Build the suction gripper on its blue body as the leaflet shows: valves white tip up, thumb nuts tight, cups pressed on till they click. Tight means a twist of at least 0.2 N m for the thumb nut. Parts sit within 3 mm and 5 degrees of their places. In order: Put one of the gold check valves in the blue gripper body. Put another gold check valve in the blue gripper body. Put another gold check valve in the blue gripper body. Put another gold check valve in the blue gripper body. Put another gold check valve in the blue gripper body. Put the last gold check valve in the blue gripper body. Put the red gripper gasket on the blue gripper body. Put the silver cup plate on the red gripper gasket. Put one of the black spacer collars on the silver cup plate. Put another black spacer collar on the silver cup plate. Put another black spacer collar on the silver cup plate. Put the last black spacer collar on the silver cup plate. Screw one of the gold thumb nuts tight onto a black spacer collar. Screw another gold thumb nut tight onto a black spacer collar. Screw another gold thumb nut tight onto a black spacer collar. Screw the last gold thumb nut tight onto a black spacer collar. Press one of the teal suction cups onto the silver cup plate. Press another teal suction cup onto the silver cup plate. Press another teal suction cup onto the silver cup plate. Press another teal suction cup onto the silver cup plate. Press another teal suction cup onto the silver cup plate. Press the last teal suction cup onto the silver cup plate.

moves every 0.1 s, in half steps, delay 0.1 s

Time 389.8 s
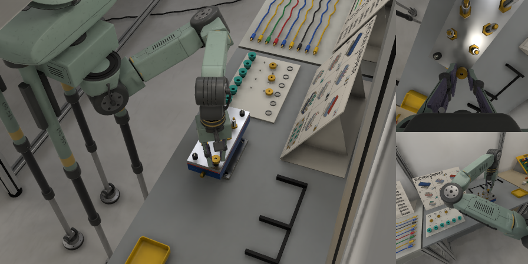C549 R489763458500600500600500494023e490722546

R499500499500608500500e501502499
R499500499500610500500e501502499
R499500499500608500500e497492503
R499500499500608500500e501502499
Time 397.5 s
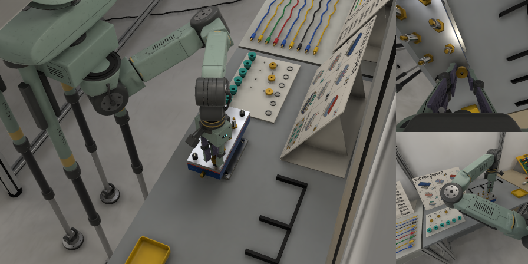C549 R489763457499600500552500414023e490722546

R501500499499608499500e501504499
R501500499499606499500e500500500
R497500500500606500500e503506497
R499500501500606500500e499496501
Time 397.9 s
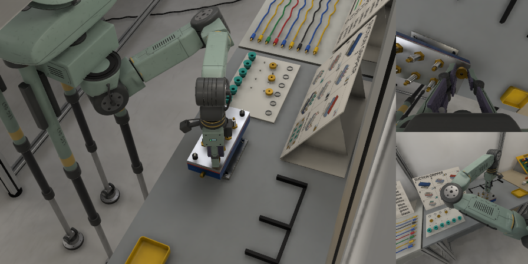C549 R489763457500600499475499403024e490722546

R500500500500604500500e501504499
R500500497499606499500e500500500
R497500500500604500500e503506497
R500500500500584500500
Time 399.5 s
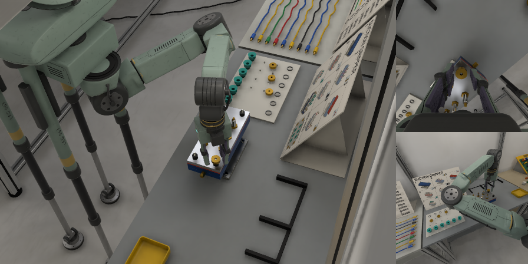C549 R489763457500600499403499474036e491726545

R500484500
R503468506500496500500
R513460526500484500500
R527464551501470499500
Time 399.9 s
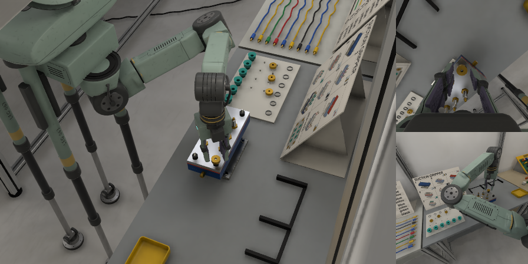C549 R490757460500600499405499469036e490723546

R541478574500456500500e463484566
R546494588500446500500
R548500594501440501500
R548500594501440501500e436470572
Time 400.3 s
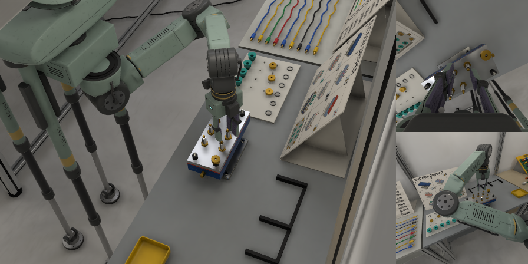C549 R499755478500600499423499436036e481722562

R550500596500440500500e430466569
R551500597501440499500e439480558
R551506594501440499500e451496547
R550512593501442501500e457502542
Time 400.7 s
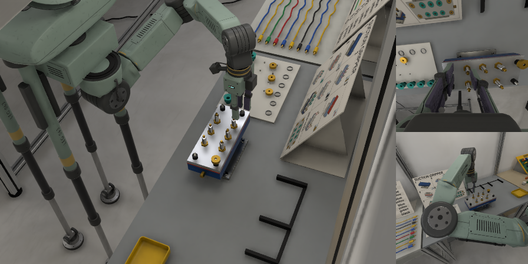C549 R510755498500600499459499409036e468718575

R548520594501442501500e460508539
R547528590501442499500e463508534
R547538587501440499500e468510530
R544544584501442499500
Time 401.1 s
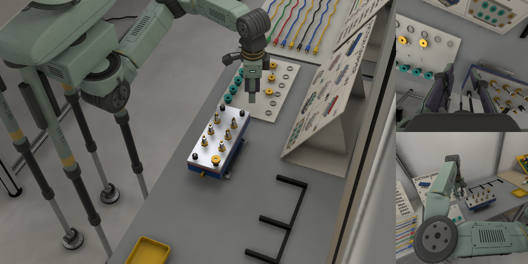C549 R521761518499600499502499400036e460720582

R543548585501442499500
R542546581501444499500
R539544575500446500500
R534538564500454500500
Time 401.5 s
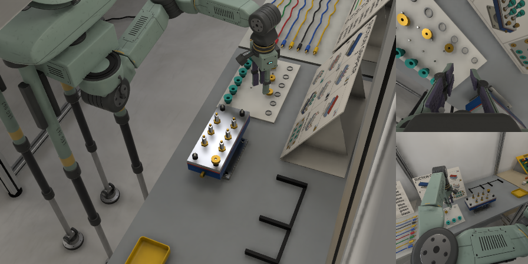C549 R530771535499600499544499410036e456724587

R527534551501468499500
R521530538501482499500
R512524522501492499500
R505518509
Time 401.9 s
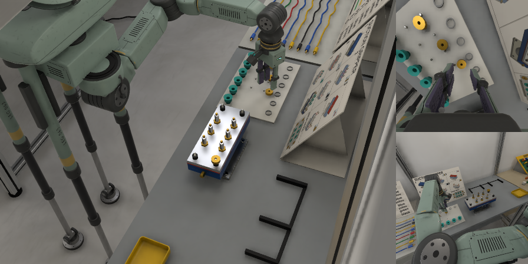C549 R534778544500600499558500419036e456727588

R501510501
R500504500
hold
hold
hold
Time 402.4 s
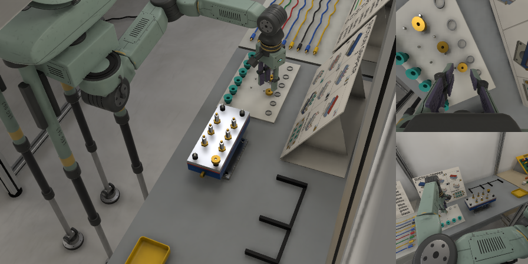C549 R535779544500600500558500419036e456727588

R500500500
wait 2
R501512499
R503522497
R503528497
R501528499
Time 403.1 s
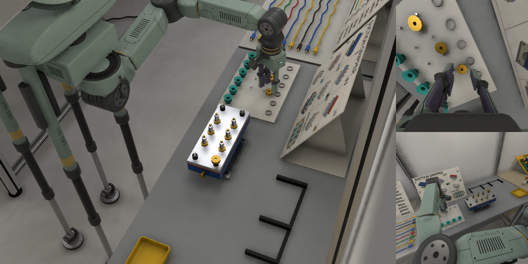C549 R535783544500600500558500419036e456729588

R500524500
R499518501
hold
hold
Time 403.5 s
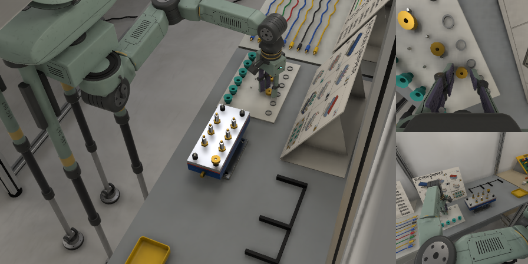C549 R535787544500600500558500418035e456731589

R500502500500500500473
hold
hold
hold
hold
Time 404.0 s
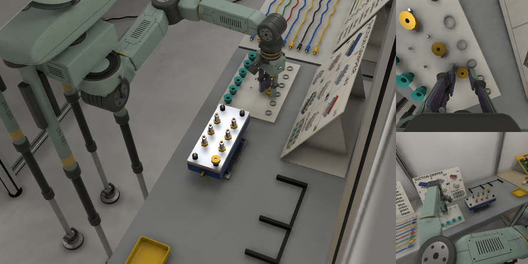C549 R535787544500600500558500419024e456731589

R501502499
hold
hold
hold
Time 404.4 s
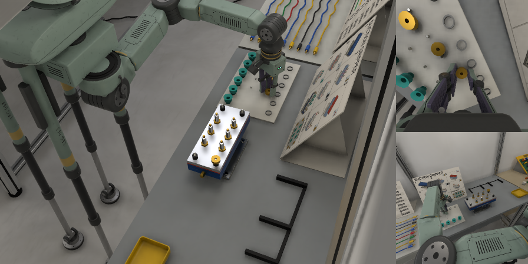C549 R535787544500600500558500419023e456731589

hold
R501486499
R500468497500498500500
R493446490500490500500
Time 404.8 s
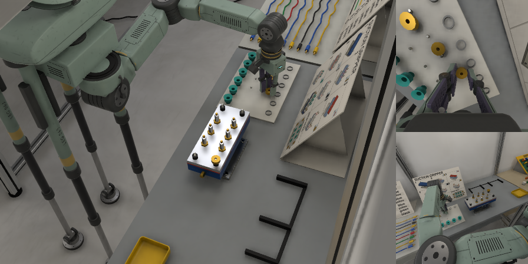C549 R535783544500600500558500419023e456729588

R483434478500476500500
R468436459500450500500
R457448444499426501500e485442487
R455456439499414501500e485442484
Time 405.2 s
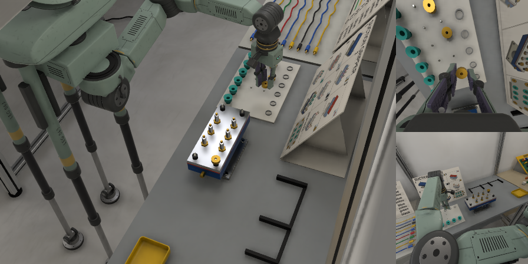C549 R529771536500600500582500443023e454719586

R453456434499410501500e495466488
R452454436499410501500e503484492
R453456437499412501500e509494492
R451460434500410503500e515498489
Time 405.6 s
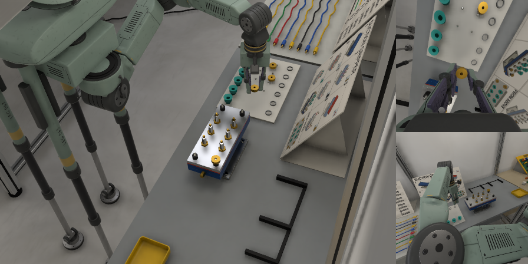C549 R519761522501600500600499507023e454713584

R451464434500410503500e520502487
R449470433499410501500e521496484
R449476430499410501500e521492481
R447482427499410501500e526494479
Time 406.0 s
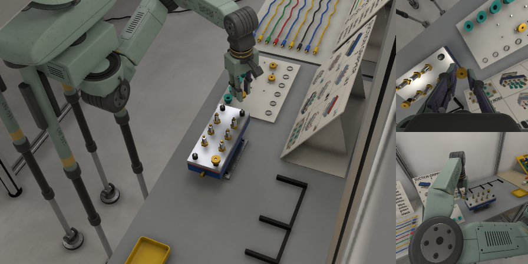C549 R508754508500600500574500567023e458712581

R447490427500410503500e532500476
R446496430500412503500e537502472
R445498428500410500500e538500468
R445498425500410500500e537494463
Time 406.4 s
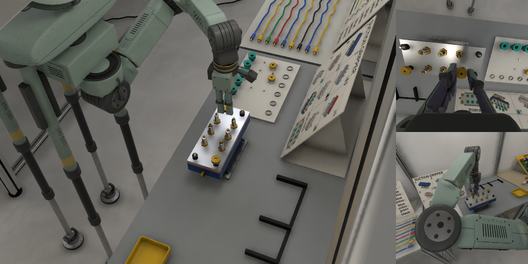C549 R496753492500600500517500599023e465712575

R445500425499408501500e532484458
R448500428499410501500e532482455
R445498428499410501500e540492449
R448498431499416501500e542498445
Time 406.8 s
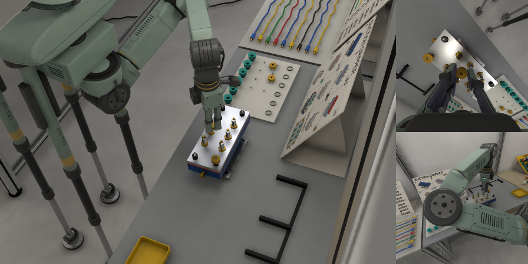C549 R484752476500600500452500588023e473708565

R452502436499422501500e529484446
R463510447500440500500e522486456
R473520465500462500500e524504467
R485524481499482501500e519514482
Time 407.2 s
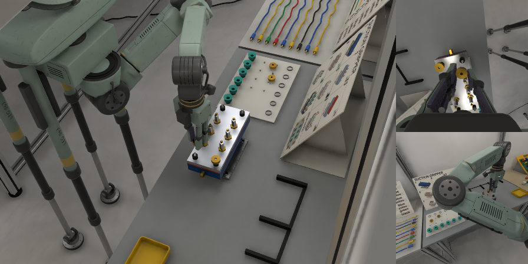C549 R475755465500600500419500559023e478707554

R495518491e509510495
R499510499
R500506500
hold
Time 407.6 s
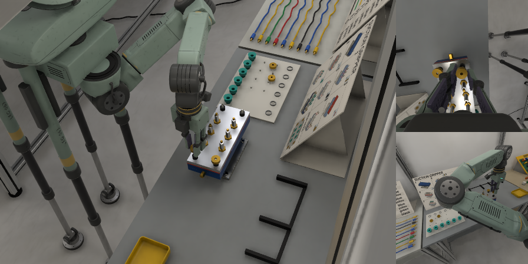C549 R475758464500600499418500557023e480708554

hold
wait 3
R499506501
R496510501
R497512503
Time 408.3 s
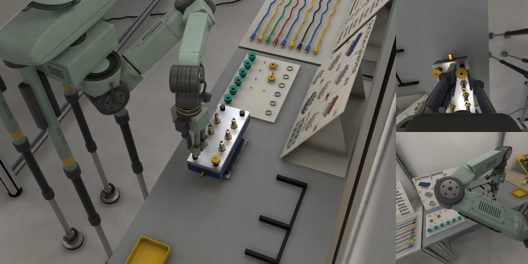C549 R474759464500600499418500557023e480709554

R499512501
R500512500
R500512500
R500508500
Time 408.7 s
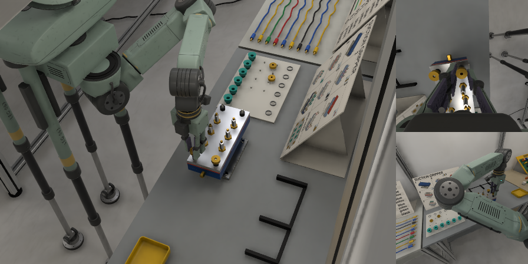C549 R474762464500600500418500557023e480709555

hold
hold
R500502500500526500500
R500502500500554500500
R500502500500578500500e530550489
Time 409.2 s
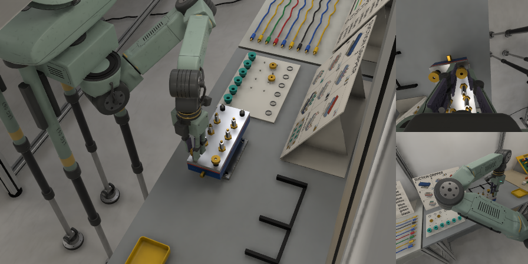C549 R474762464500600500426500567023e482712554

R500502500500596500500
R500502500500602500500e522540491
R500502500500606500500e513526496
R500502500500608500500e503506500
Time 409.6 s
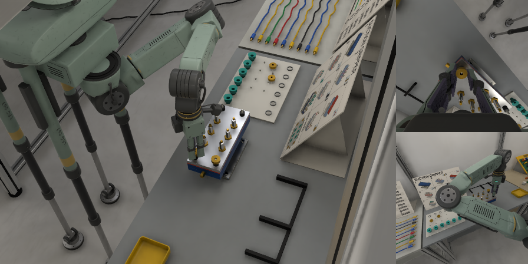C549 R474762464500600500486500599023e487721552

R500502500500606500500e503506500
R500502500500608500500e503506503
R500502500500606500500e497496503
R500502500500606500500e500500500
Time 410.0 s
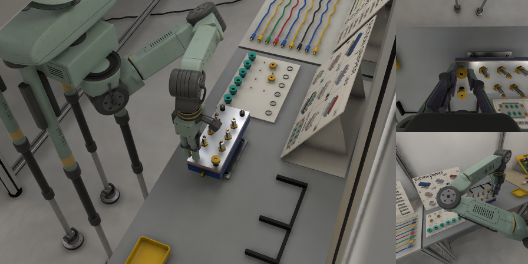C549 R475762464500600500560500580023e487721552

R500502500500606500500e501504501
R500502500499608501500e500502500
R499502499500604500500e500498500
R499502499500604500500e500498500
